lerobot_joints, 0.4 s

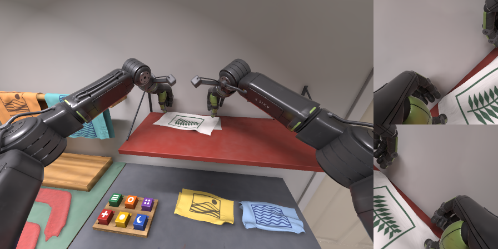R joints 101 10 -75 58 -119 69 -142, 685 -11 403, 22 5 -97, 95 21 23, 30, tips 15 24 124, 21 69 125, 4 69 125, -13 69 122, -27 71 109. L joints 101 31 -76 65 71 -65 24, 696 180 404, 23 -5 -97, -95 20 -24, 30, tips 15 -25 124, 21 -69 125, 4 -70 126, -13 -70 121, -27 -72 109. Torso joints 465. Base. Head 8 28. Camera 116 14 641, 87 12 -47, 14 -99 0
{"right_j1.pos": 101.4, "right_j2.pos": 10.0, "right_j3.pos": -75.0, "right_j4.pos": 58.2, "right_j5.pos": -119.1, "right_j6.pos": 69.4, "right_j7.pos": -142.3, "right_grip.pos": 31, "right_thumb_x.pos": 15.0, "right_thumb_y.pos": 23.9, "right_thumb_z.pos": 124.5, "right_index_x.pos": 20.9, "right_index_y.pos": 69.1, "right_index_z.pos": 125.2, "right_middle_x.pos": 4.3, "right_middle_y.pos": 69.2, "right_middle_z.pos": 125.2, "right_ring_x.pos": -12.7, "right_ring_y.pos": 69.5, "right_ring_z.pos": 121.9, "right_little_x.pos": -27.4, "right_little_y.pos": 71.5, "right_little_z.pos": 109.5, "left_j1.pos": 101.2, "left_j2.pos": 30.9, "left_j3.pos": -76.2, "left_j4.pos": 64.9, "left_j5.pos": 70.6, "left_j6.pos": -64.5, "left_j7.pos": 24.2, "left_grip.pos": 31, "left_thumb_x.pos": 15.4, "left_thumb_y.pos": -24.6, "left_thumb_z.pos": 124.3, "left_index_x.pos": 20.7, "left_index_y.pos": -69.2, "left_index_z.pos": 125.3, "left_middle_x.pos": 4.1, "left_middle_y.pos": -70.1, "left_middle_z.pos": 125.7, "left_ring_x.pos": -12.7, "left_ring_y.pos": -69.6, "left_ring_z.pos": 121.5, "left_little_x.pos": -27.3, "left_little_y.pos": -71.8, "left_little_z.pos": 109.3, "t1.pos": 464.6, "forward.pos": 0.0, "left.pos": 0.0, "turn_left.pos": 0.0, "pan.pos": 7.9, "tilt.pos": 28.1}

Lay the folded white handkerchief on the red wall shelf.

{"right_j1.pos": 102.4, "right_j2.pos": 9.7, "right_j3.pos": -74.5, "right_j4.pos": 57.7, "right_j5.pos": -117.4, "right_j6.pos": 71.6, "right_j7.pos": -143.0, "right_grip.pos": 31, "right_thumb_x.pos": 14.8, "right_thumb_y.pos": 23.9, "right_thumb_z.pos": 124.5, "right_index_x.pos": 21.0, "right_index_y.pos": 69.5, "right_index_z.pos": 125.2, "right_middle_x.pos": 4.3, "right_middle_y.pos": 69.8, "right_middle_z.pos": 125.2, "right_ring_x.pos": -12.7, "right_ring_y.pos": 70.0, "right_ring_z.pos": 121.9, "right_little_x.pos": -27.7, "right_little_y.pos": 71.7, "right_little_z.pos": 109.5, "left_j1.pos": 102.4, "left_j2.pos": 30.5, "left_j3.pos": -75.9, "left_j4.pos": 64.6, "left_j5.pos": 71.9, "left_j6.pos": -67.4, "left_j7.pos": 23.6, "left_grip.pos": 31, "left_thumb_x.pos": 15.4, "left_thumb_y.pos": -24.7, "left_thumb_z.pos": 124.3, "left_index_x.pos": 20.7, "left_index_y.pos": -69.0, "left_index_z.pos": 125.3, "left_middle_x.pos": 4.1, "left_middle_y.pos": -69.7, "left_middle_z.pos": 125.7, "left_ring_x.pos": -12.6, "left_ring_y.pos": -69.7, "left_ring_z.pos": 121.5, "left_little_x.pos": -28.0, "left_little_y.pos": -72.1, "left_little_z.pos": 109.2, "t1.pos": 464.6, "forward.pos": 0.0, "left.pos": 0.1, "turn_left.pos": 0.0, "pan.pos": 7.9, "tilt.pos": 28.2}
